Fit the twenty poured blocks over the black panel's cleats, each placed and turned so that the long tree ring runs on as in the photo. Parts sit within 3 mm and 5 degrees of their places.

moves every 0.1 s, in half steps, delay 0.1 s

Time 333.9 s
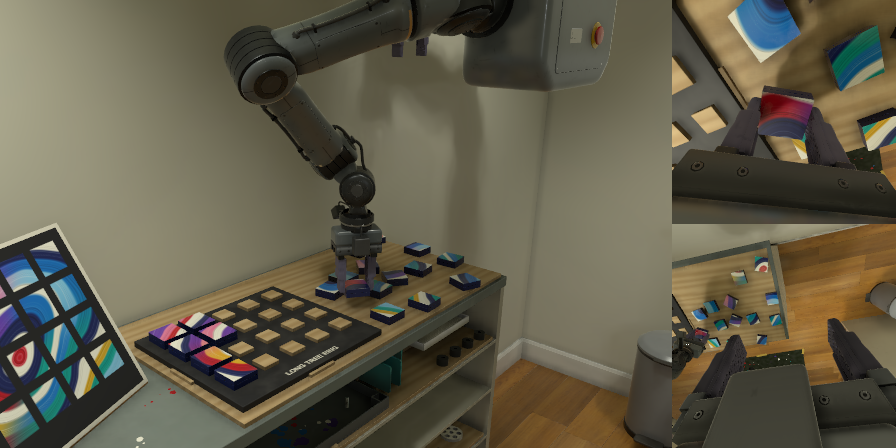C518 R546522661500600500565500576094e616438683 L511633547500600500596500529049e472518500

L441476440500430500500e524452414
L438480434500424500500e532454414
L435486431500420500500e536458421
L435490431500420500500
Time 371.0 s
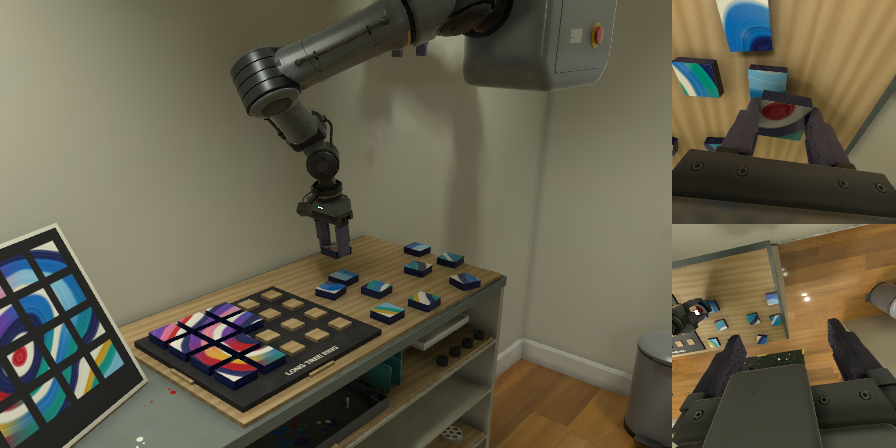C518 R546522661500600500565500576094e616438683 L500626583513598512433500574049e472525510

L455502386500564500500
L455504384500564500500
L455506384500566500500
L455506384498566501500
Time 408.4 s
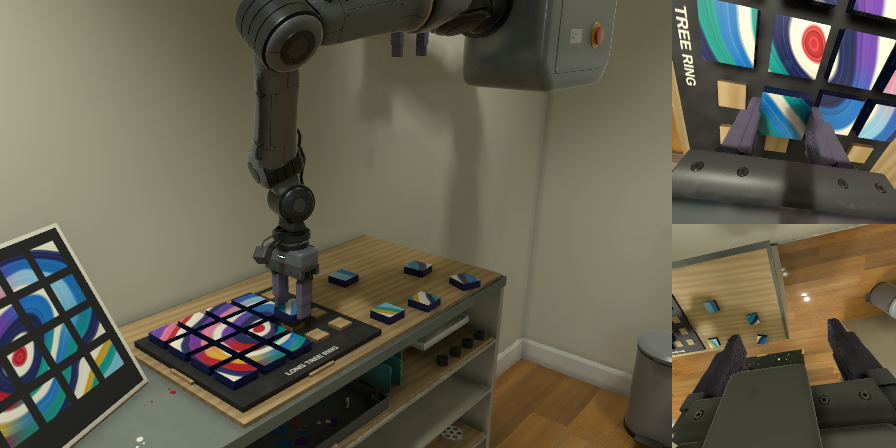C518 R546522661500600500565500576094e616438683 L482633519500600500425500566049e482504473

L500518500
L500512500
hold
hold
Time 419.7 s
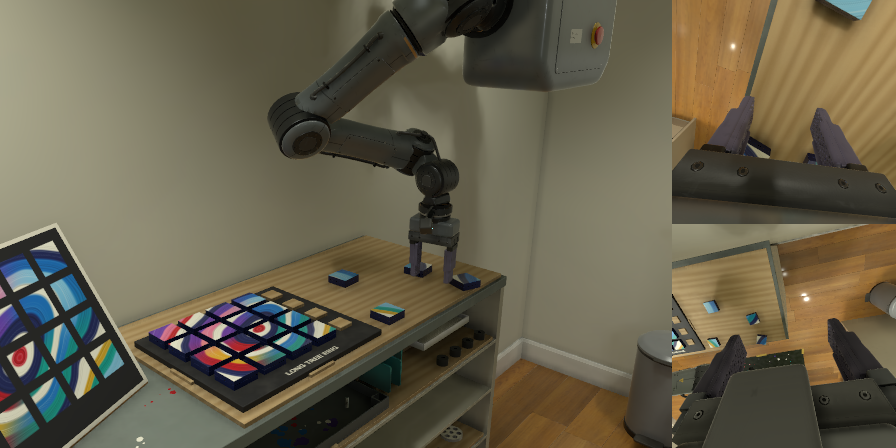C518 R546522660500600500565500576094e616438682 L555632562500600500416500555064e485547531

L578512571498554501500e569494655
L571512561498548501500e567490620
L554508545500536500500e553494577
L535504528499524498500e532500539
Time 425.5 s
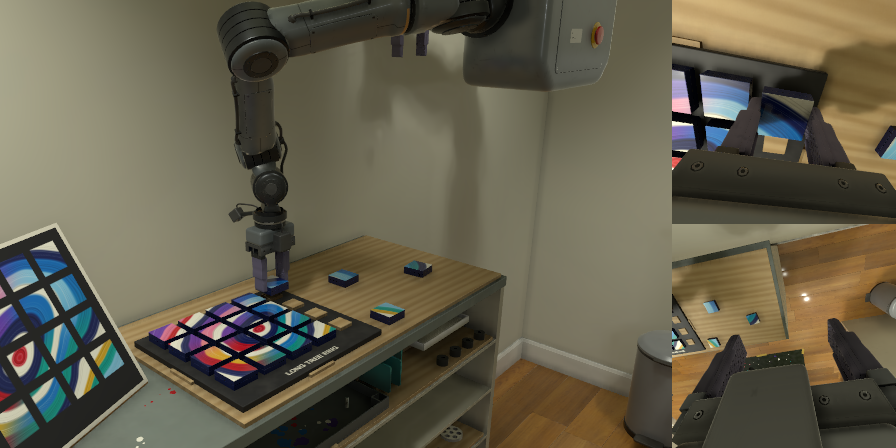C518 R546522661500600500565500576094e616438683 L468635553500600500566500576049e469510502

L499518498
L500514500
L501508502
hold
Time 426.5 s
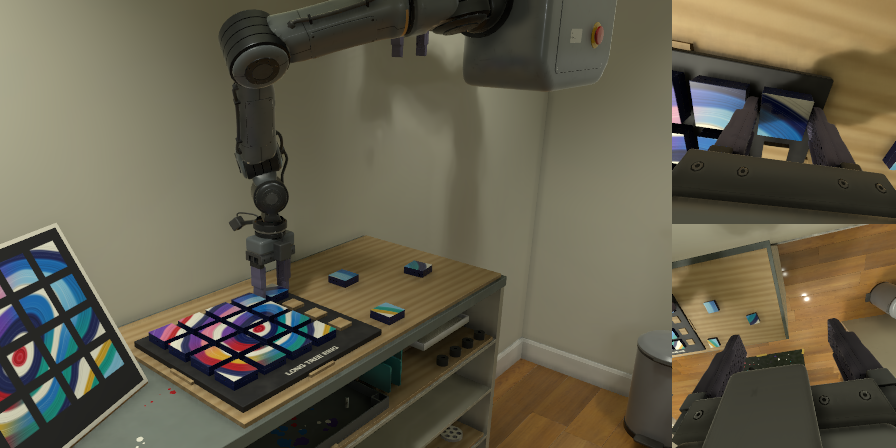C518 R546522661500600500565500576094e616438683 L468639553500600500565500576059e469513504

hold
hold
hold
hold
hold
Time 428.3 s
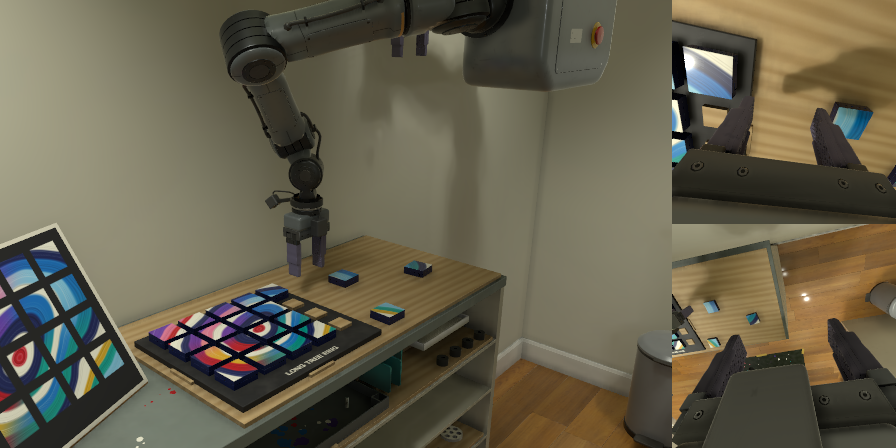C518 R546522660500600500565500576094e616438683 L488631568500600500564500577064e468513515

L568516551500498500500e508530573
L556516543
L538512531
L521506517
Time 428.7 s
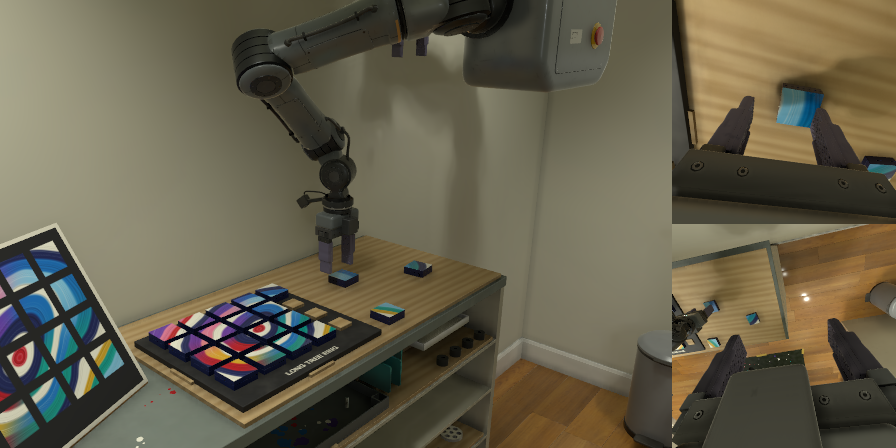C518 R546522661500600500565500576094e616439682 L503634580500600500563500578064e469520530

L508502506
hold
L500500500
hold
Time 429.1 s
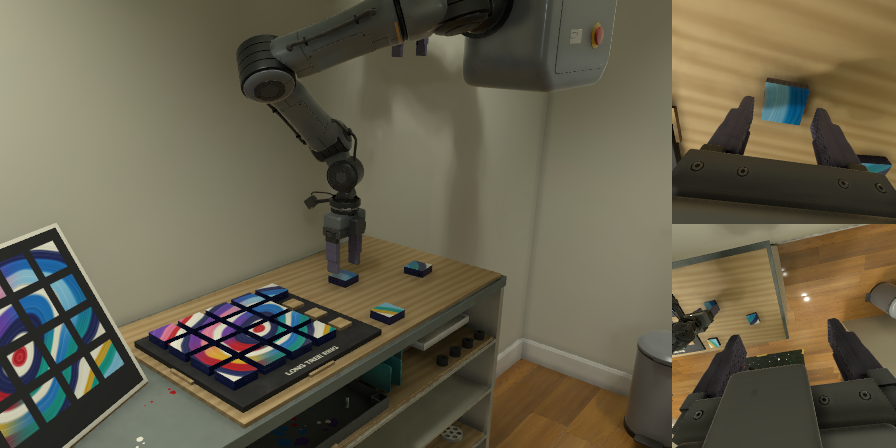C518 R546522661500600500565500576094e616438682 L506635582500600500563500578064e470522533

L500508500500498500500
L498526501
L500534500
L502528499
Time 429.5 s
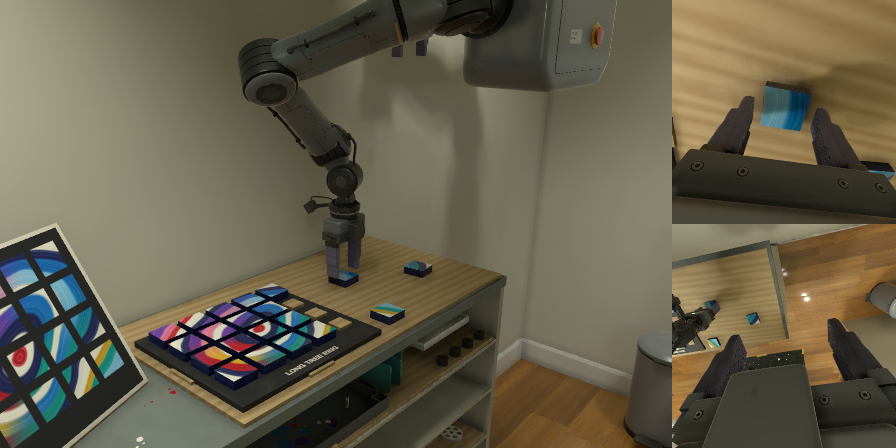C518 R546522661500600500565500576094e616439683 L506639582500600500562500578064e471524533

L499518498
L498508499
hold
hold
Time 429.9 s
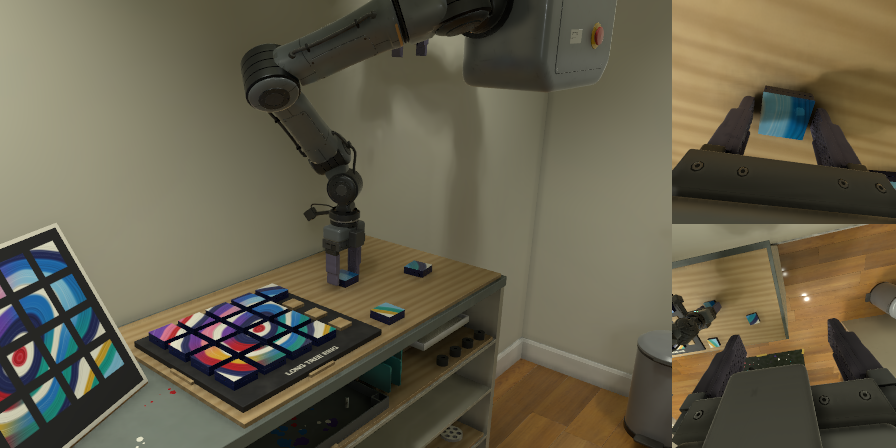C518 R546522661500600500565500576094e616439683 L506642582500600500562500578064e472526534

L500500500500500500476
hold
hold
hold
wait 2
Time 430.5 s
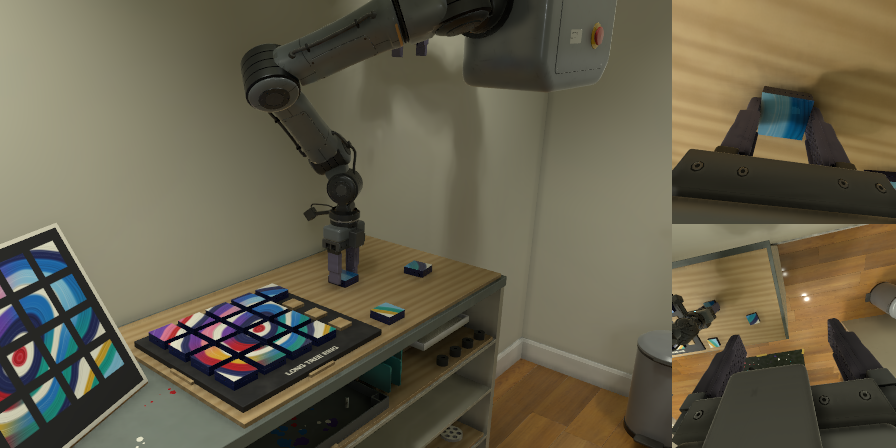C518 R546522661500600500565500576094e616439683 L506642582500600500562500578049e472526534

hold
hold
L500474500
L499452498
L487450483
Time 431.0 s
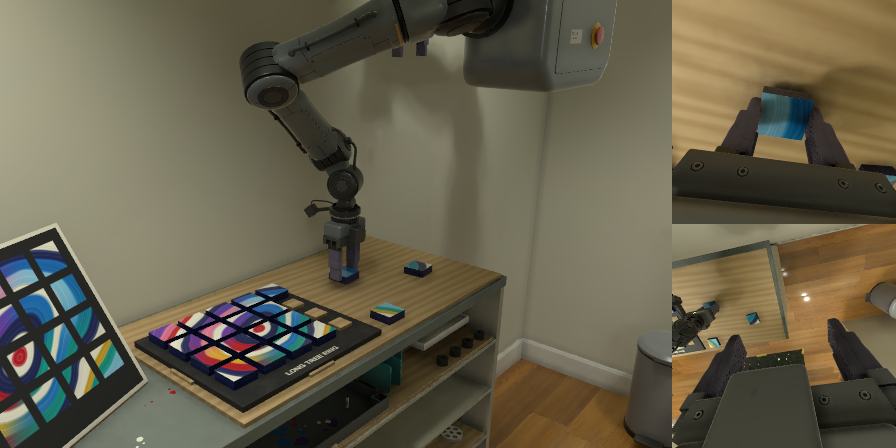C518 R546522661500600500565500576094e616439683 L506638582500600500562500578049e472525533

L475458463
L460464439499502498500e484456430
L448470419
L440482405500502500500
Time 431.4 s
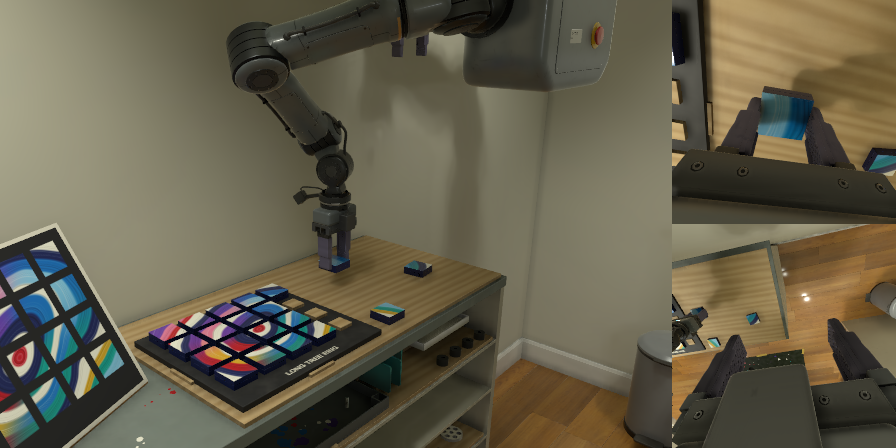C518 R546522661500600500565500576094e616438683 L499629572500600500563500578049e468517523

L435496396500504500500
L437506401
L444510412500502500500
L459510435e516482448
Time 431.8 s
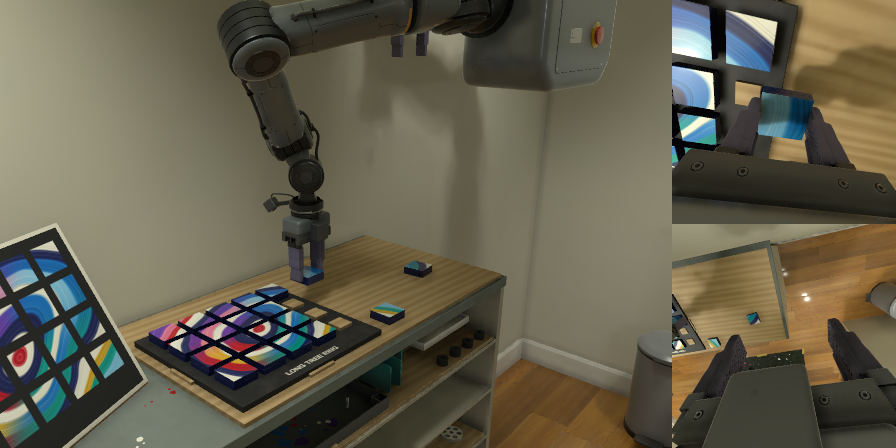C518 R546522660500600500565500576094e616438683 L485629550500600500564500576049e470509498

L474508460
L487504483
L496502493
hold
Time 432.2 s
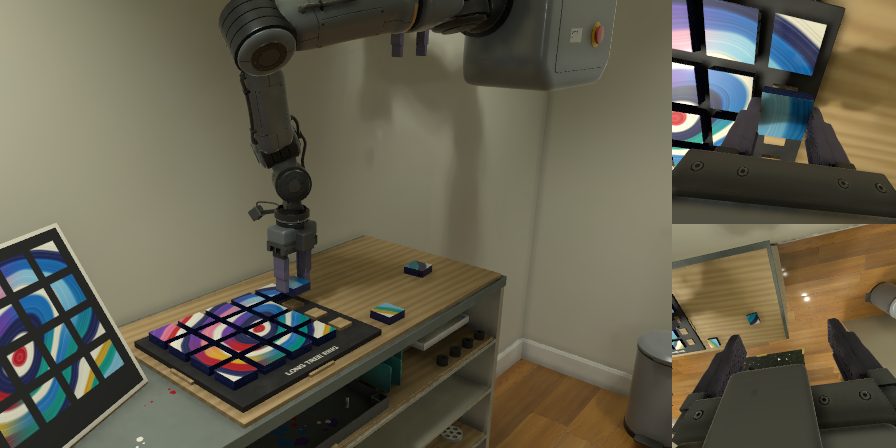C518 R546522661500600500565500576094e616438683 L480630542500600500565500576049e473507490

L500500500
L500504500500502500500
L500520500
L500536500500502500500e502526508
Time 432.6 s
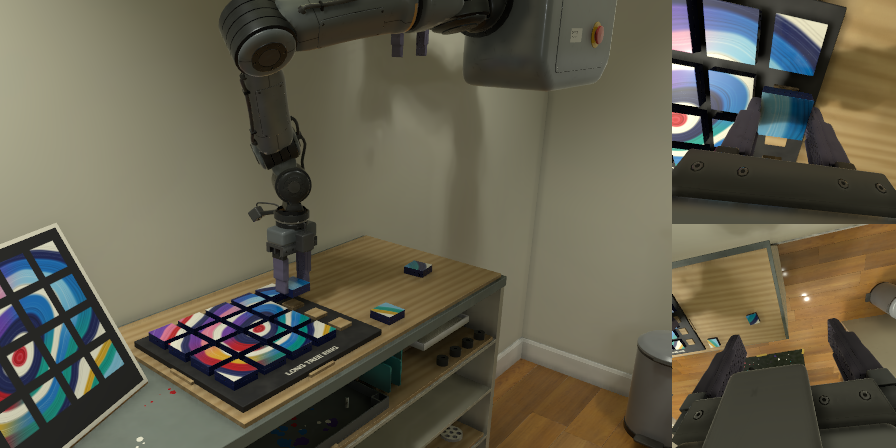C518 R546522661500600500565500576094e616438683 L480631542500600500565500576049e473507490

L501536502
L500526500
L498518501
L500514500
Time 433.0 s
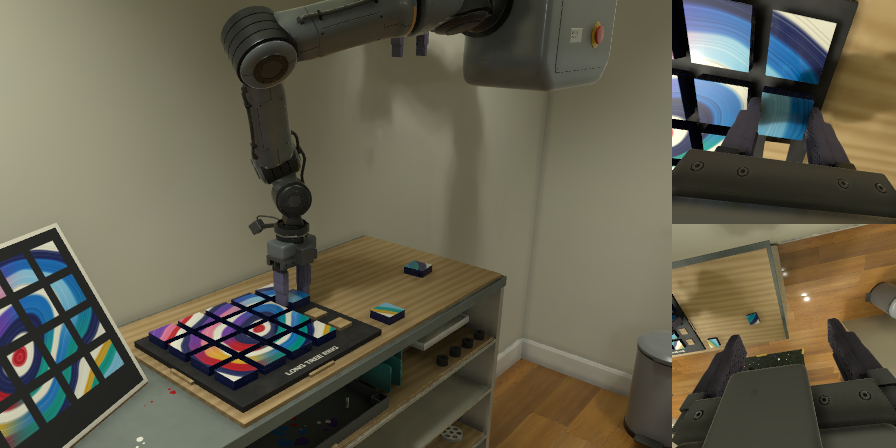C518 R546522661500600500565500576094e616438683 L480638542500600500566500575049e473511493

hold
hold
L500500500500500500510
L500500500500500500505
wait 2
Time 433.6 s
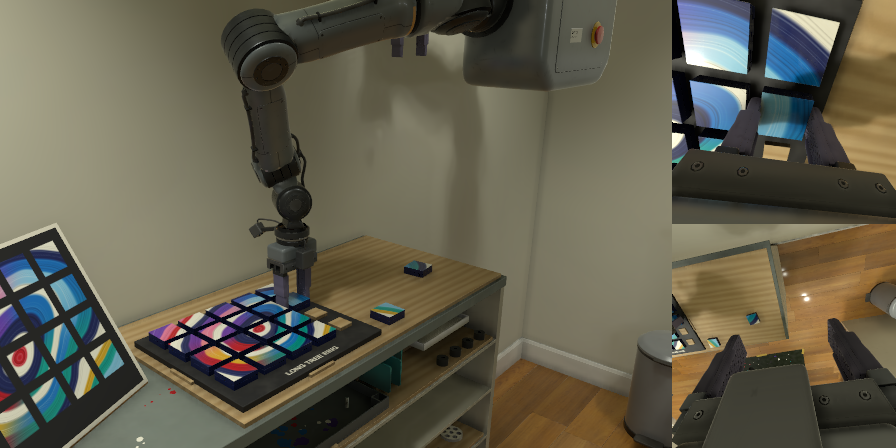C518 R546522661500600500565500576094e616438683 L480639542500600500566500575049e473512493

hold
L498490501
L500478500
L500468500
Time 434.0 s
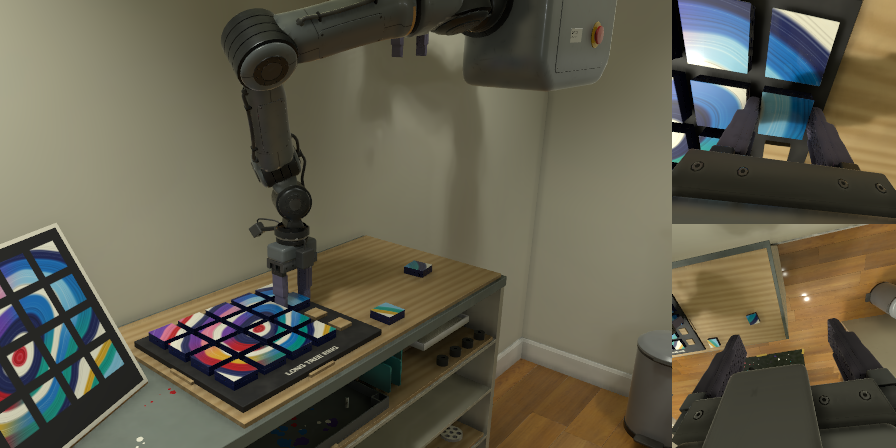C518 R546522661500600500565500576094e616438683 L480638542500600500566500575054e473512493

L502464501500498500510
L516474514500488500500
L535488528500476500500
L557496546500462500500
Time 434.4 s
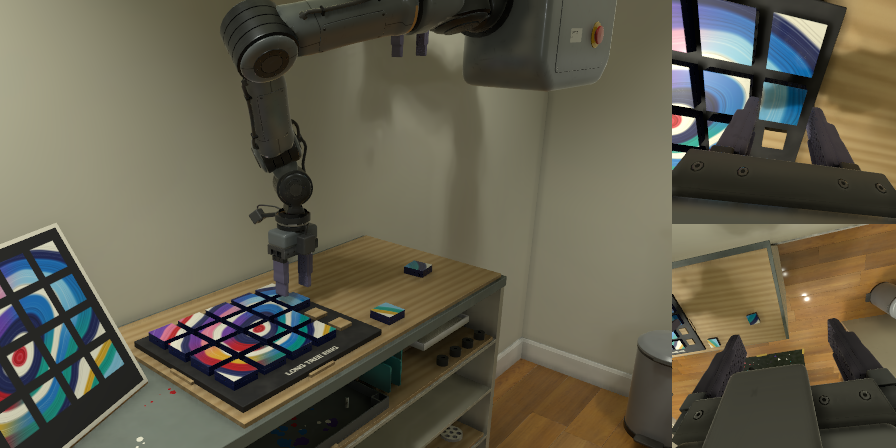C518 R546522660500600500565500576094e616438683 L481631543500600500563500578061e473509490

L575494558500450500500
L590494570500440500500e485536573
L596496577500432500500
L600498582500430500500
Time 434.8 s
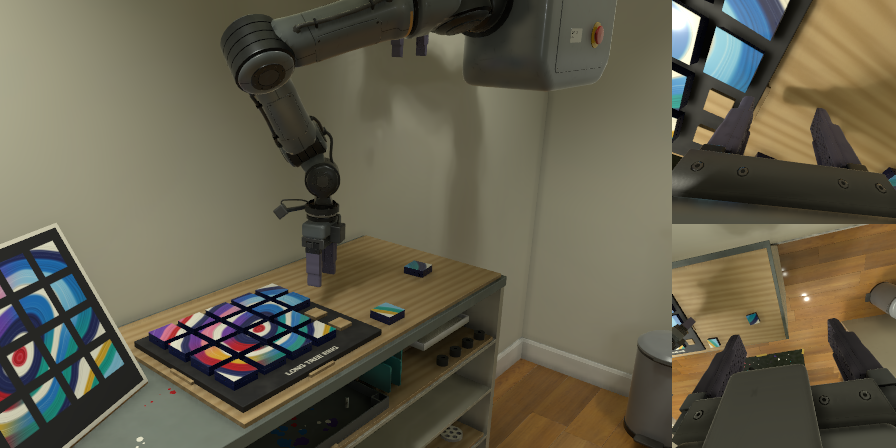C518 R546522660500600500565500576094e616438683 L497630556500600500531500595064e471515501

L601500579499430498500
L601504579499430498500e519562613
L601508579500428500500e533564617
L602512581500428500500e548566613
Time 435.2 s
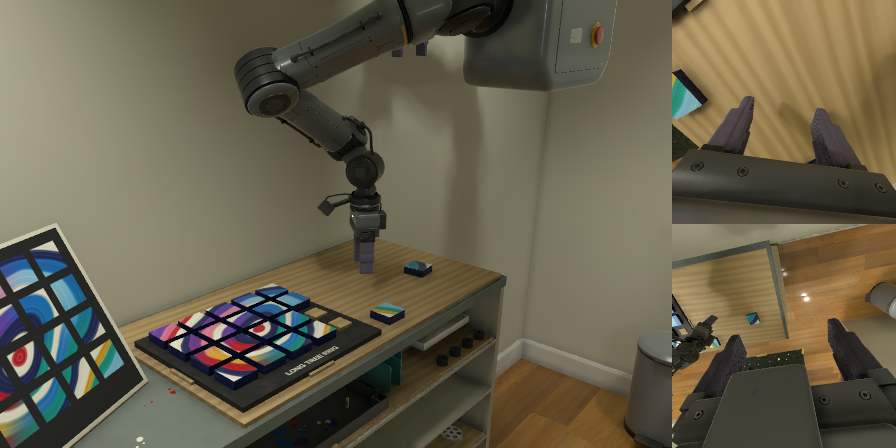C518 R546522660500600500565500576094e616438682 L519630573500600500478500598064e473529524

L599514578500430500500
L591514572500436500500
L581514565500444500500e557530592
L559512548500458500500e540510576
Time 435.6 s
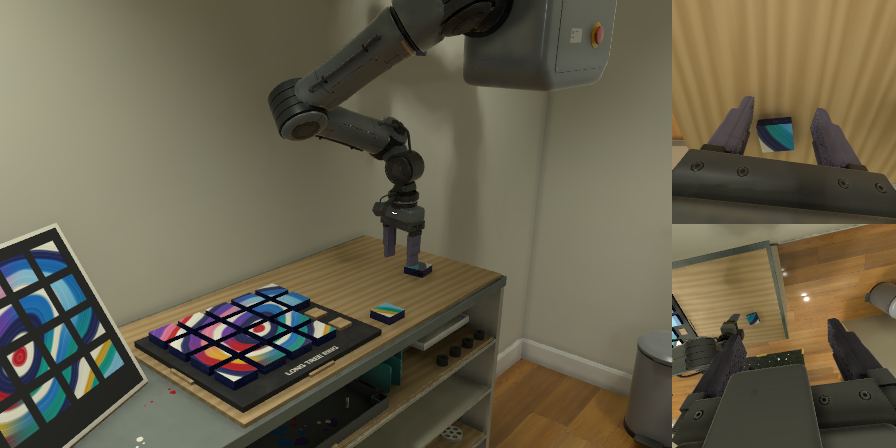C518 R546522661500600500565500576094e616438683 L541633591500600500432500574064e485543547

L536508531500472500500e527500551
L518504512499486498500e513498523
L505500505500496500500
hold
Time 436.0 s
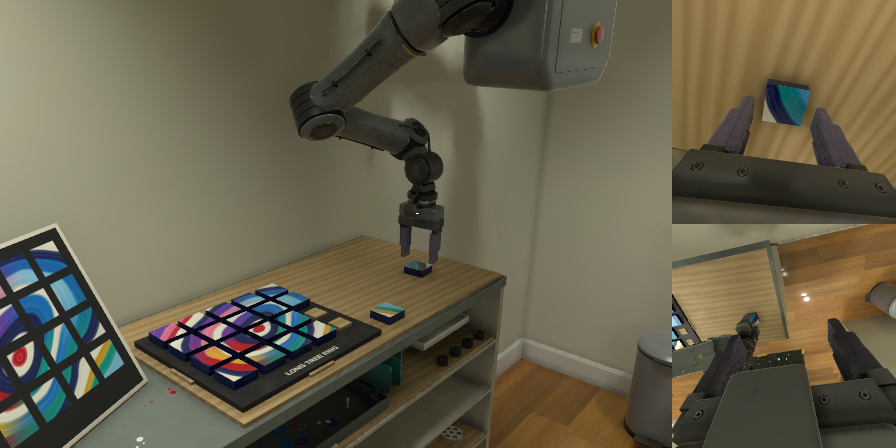C518 R546522661500600500565500576094e616438683 L551635598500600500417500556064e492544559

hold
hold
hold
L498500499
hold
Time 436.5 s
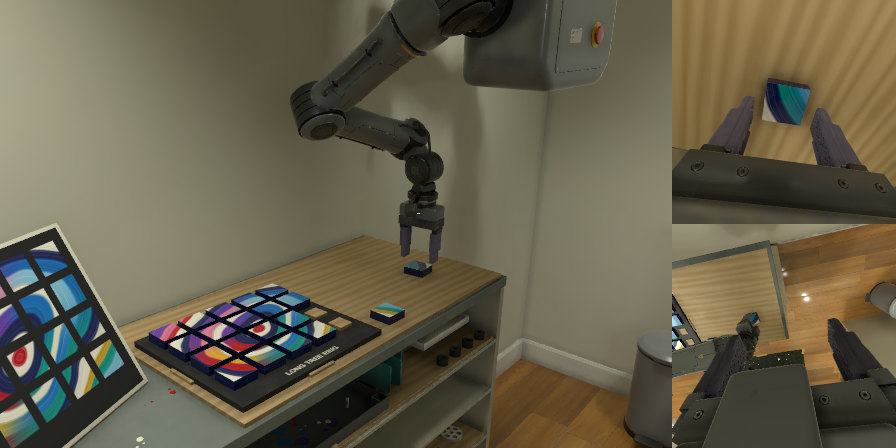C518 R546522661500600500565500576094e616438683 L551635598500600500417500556064e492544559

hold
hold
L501518502
L501534502
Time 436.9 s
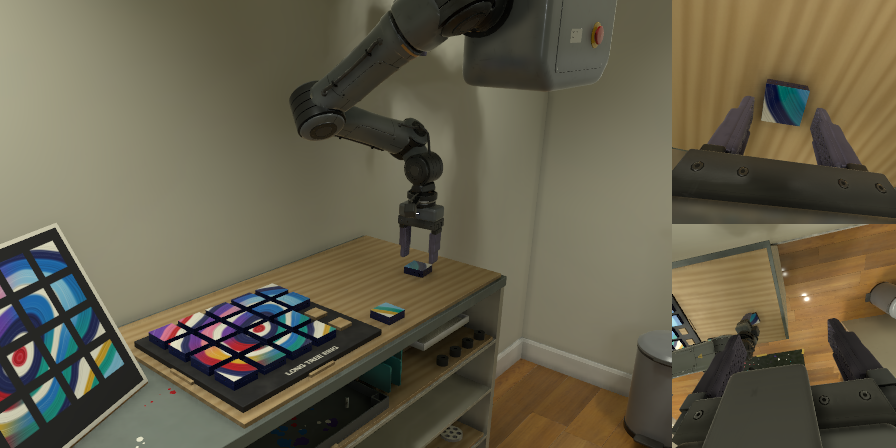C518 R546522661500600500565500576094e616438683 L550635598500600500417500556064e492544559

L500532500
L499524498
hold
L500502500
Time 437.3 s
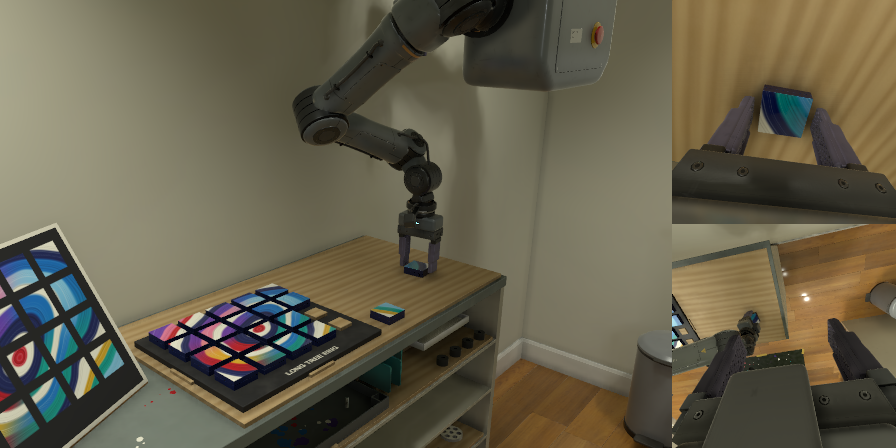C518 R546522661500600500565500576094e616438683 L550642598500600500417500556064e493546558

hold
L500500500500500500476
L500502500
hold
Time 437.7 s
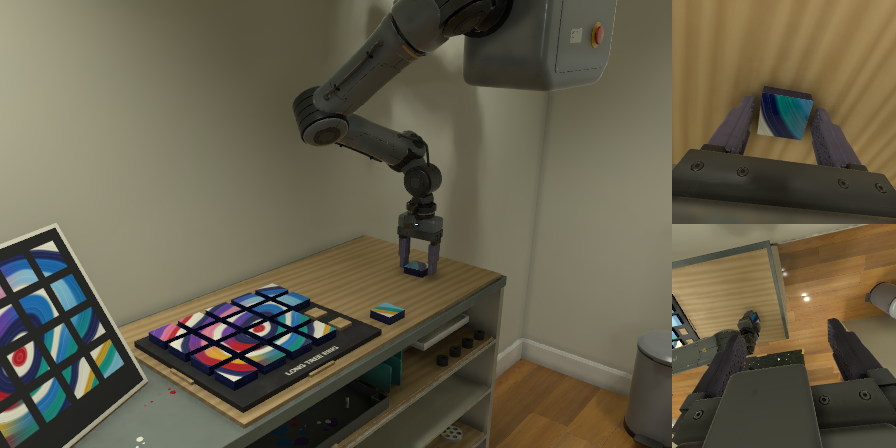C518 R546522661500600500565500576094e616438683 L550642598500600500417500556064e494546558

hold
hold
hold
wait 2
L500474500
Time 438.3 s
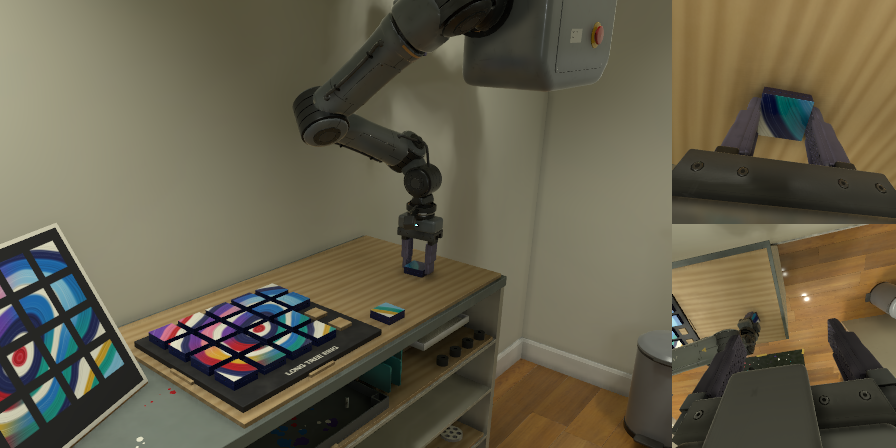C518 R546522661500600500565500576094e616438683 L550642598500600500417500556049e494546558

L499452498
L485454485
L472468466
L453472445500502500500e452472449
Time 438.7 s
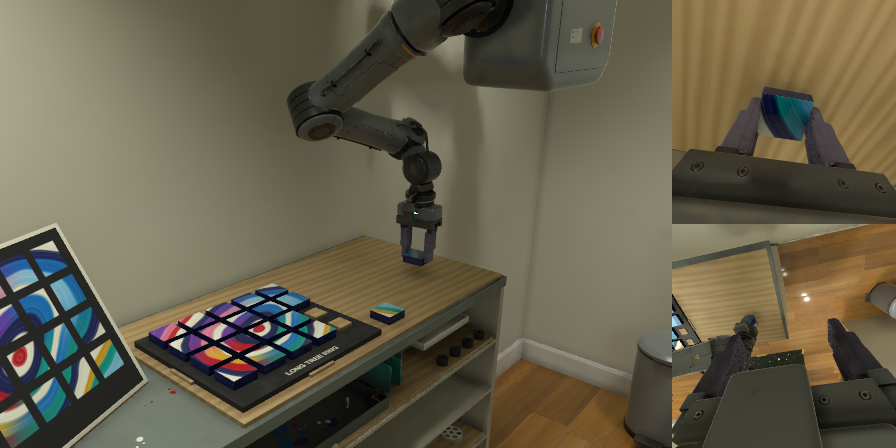C518 R546522661500600500565500576094e616438683 L548634596500600500417500556049e491544557

L439472430500504500500e442462427
L425474417499504498500e441458400
L420480408499506498500e445454380
L417488403e458452366
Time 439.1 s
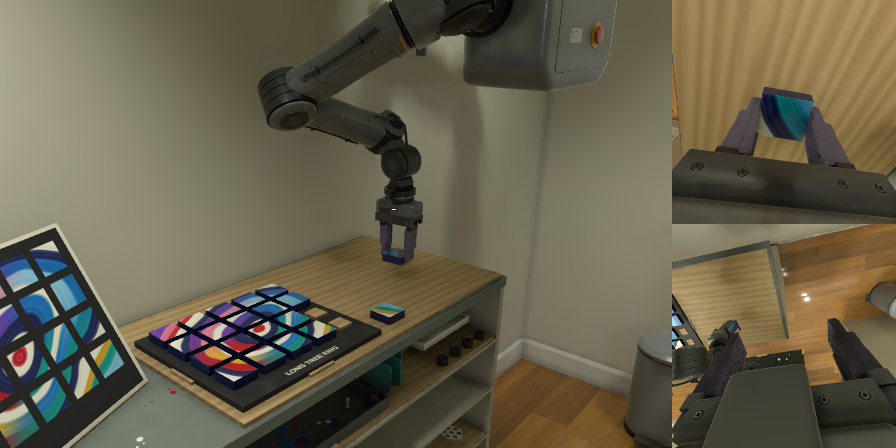C518 R546522661500600500565500576094e616438683 L534628580500600500419500559049e479536541

L417494405500504500500e474448362
L417500405500506500500e486442363
L417504405500506500500
L417506405500504500500
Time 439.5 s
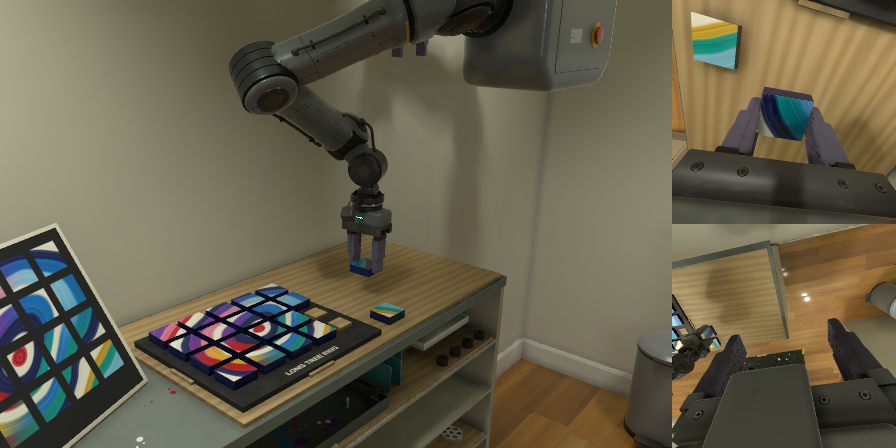C518 R546522661500600500565500576094e616438683 L518627561500600500421500561049e472524511

L419510404500504500500
L426512413500504500500
L435510425501504502500
L451508443501504502500
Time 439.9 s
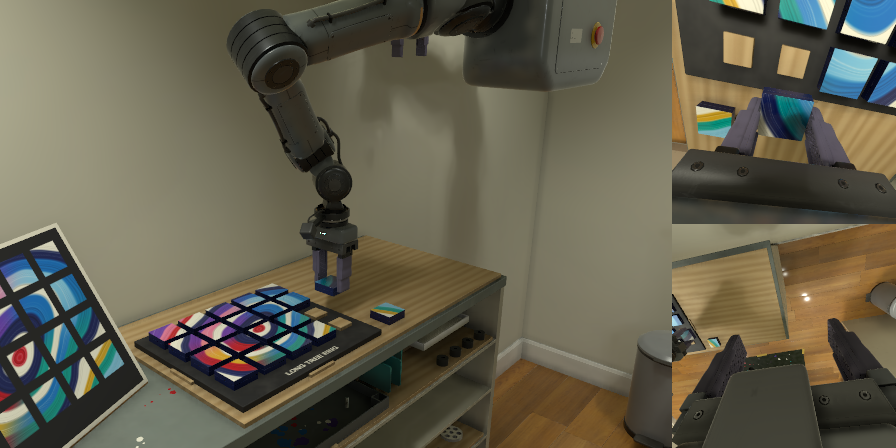C518 R546522660500600500565500576094e616438683 L498629539500600500423500564049e477513485

L467506464
L485504483
hold
L500500500
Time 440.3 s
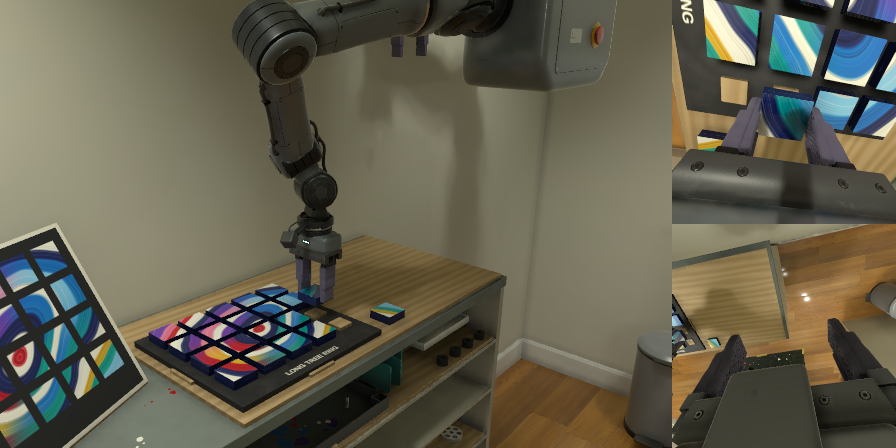C518 R546522661500600500565500576094e616438683 L492630532500600500424500565049e481509477

hold
L500502500
L500520500
L500536500
L501534502e491514519
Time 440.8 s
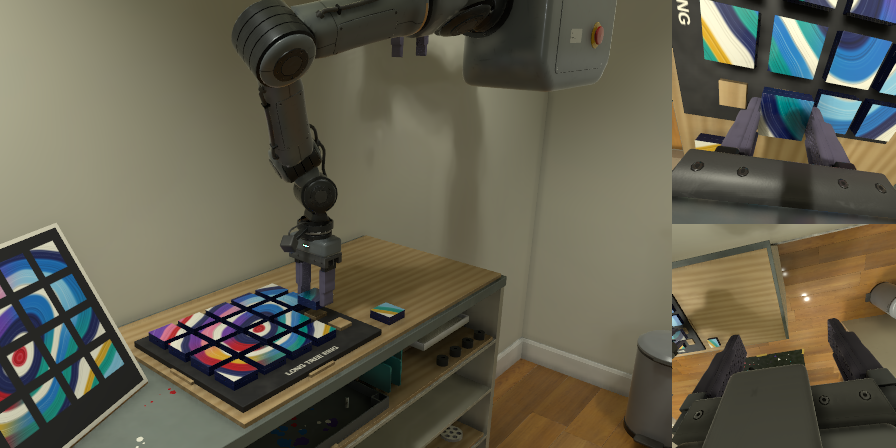C518 R546522660500600500565500576094e616438683 L492633532500600500424500565049e480510478

L500526500
L500518500
L502514499
hold
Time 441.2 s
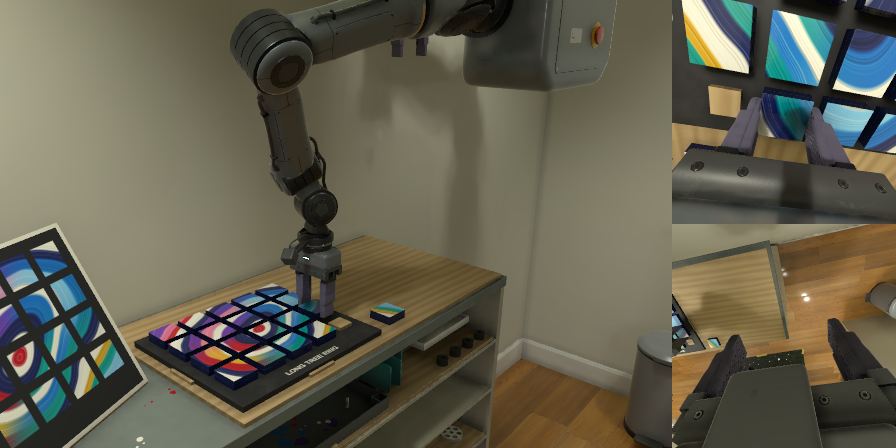C518 R546522661500600500565500576094e616438683 L492638532500600500424500565049e479512482

hold
hold
L500500500500500500510
L500500500500500500505
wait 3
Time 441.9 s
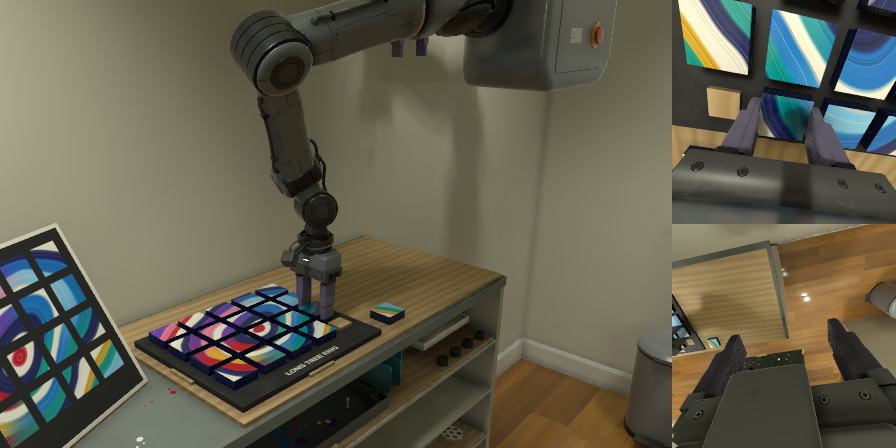C518 R546522661500600500565500576094e616438683 L492639532500600500424500565050e479513482

hold
L500494500
L500484500
L500472500
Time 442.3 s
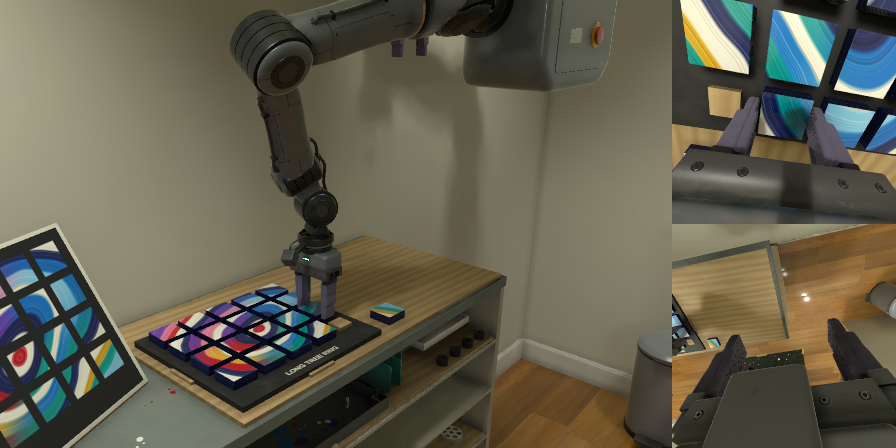C518 R546522661500600500565500576094e616438683 L492638532500600500424500565054e479513482

L500464500
L507468502500500500510
L524484504
L545494506500502500500
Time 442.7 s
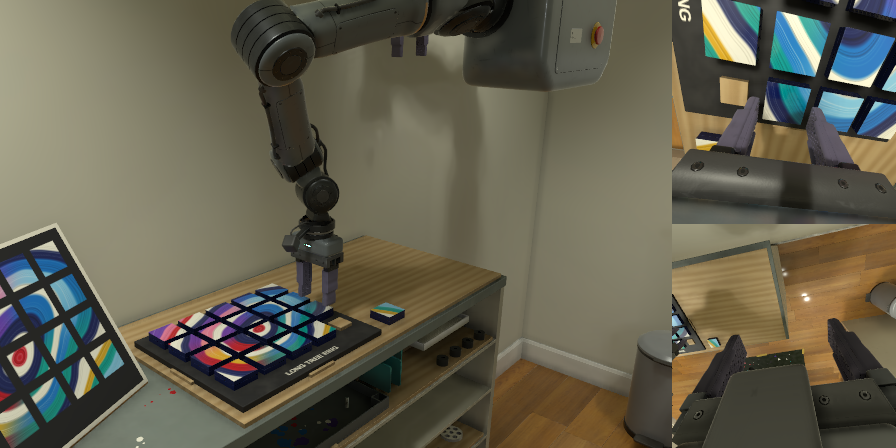C518 R546522660500600500565500576094e616438683 L493631532500600500424500565054e480509479

L565498509
L580502513
L592506516
L594510515500502500500e490540538
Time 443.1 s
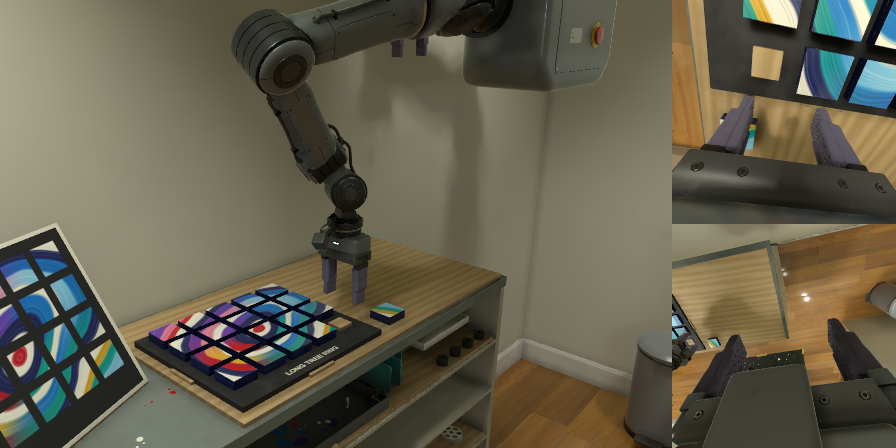C518 R546522660500600500565500576094e616438683 L506631534500600500425500566064e480513480

L587514513
L567516510
L549512505
L528506503
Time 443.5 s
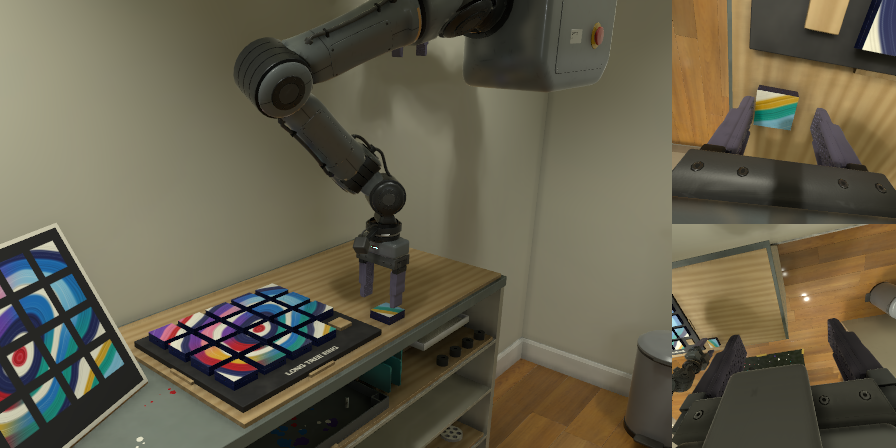C518 R546522661500600500565500576094e616438682 L525634537500600500425500566064e478522488

L511502503
hold
hold
hold
L498518501
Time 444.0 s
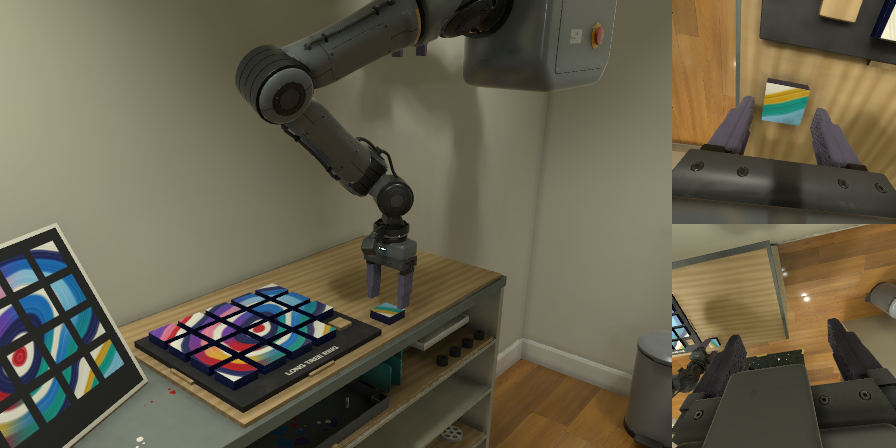C518 R546522661500600500565500576094e616438683 L528635537500600500425500566064e479525490

L498534501500502500500
L501534502
L501524502
L500512500
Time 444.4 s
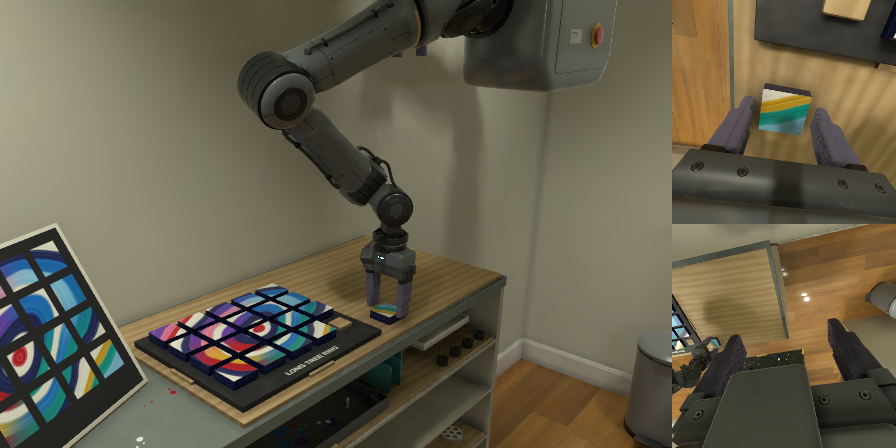C518 R546522661500600500565500576094e616438683 L528641537500600500426500567064e479527492

hold
hold
L500500500500500500476
hold
hold
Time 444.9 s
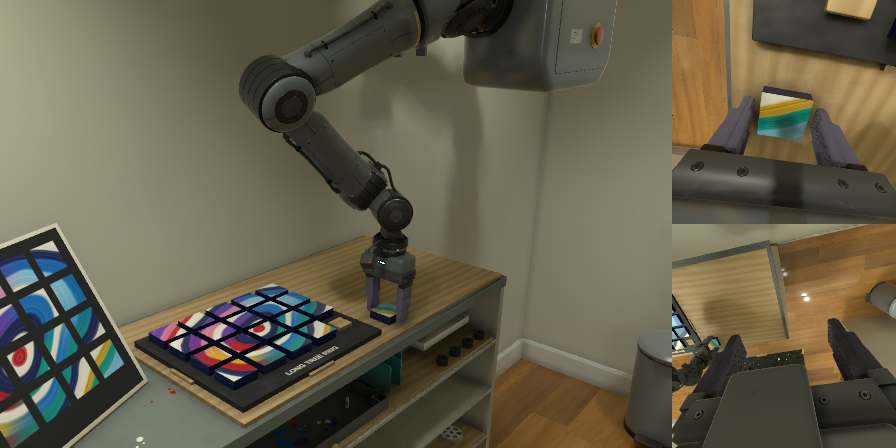C518 R546522661500600500565500576094e616438683 L528642537500600500426500567064e479528492

hold
hold
hold
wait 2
L500476500
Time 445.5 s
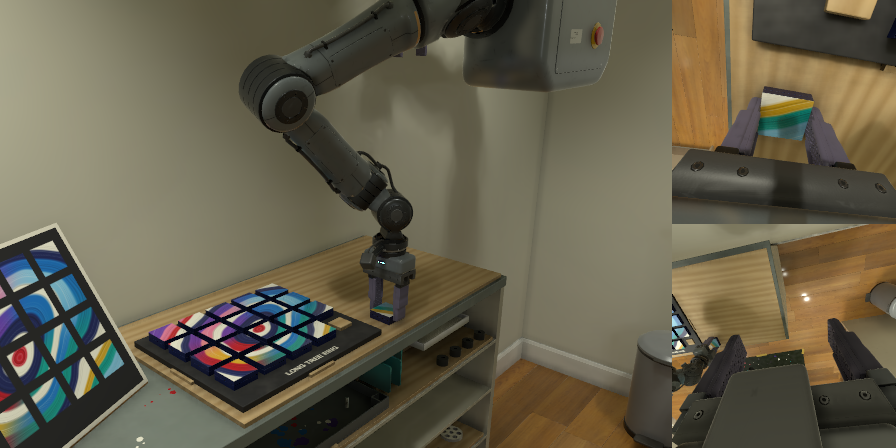C518 R546522661500600500565500576094e616438683 L528642537500600500426500567049e479528492

L498452499500502500500
L490454494500512500500
L487468491499526498500e494470487
L479474485500542500500e495464483
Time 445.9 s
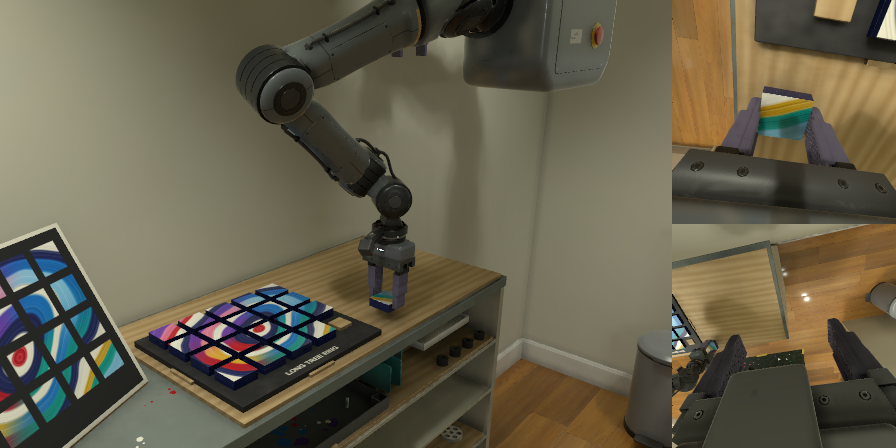C518 R546522661500600500565500576094e616438683 L527635537500600500429500570049e479524489

L469476480500554500500
L466480474500566500500
L461486473500572500500
L461494473500574500500
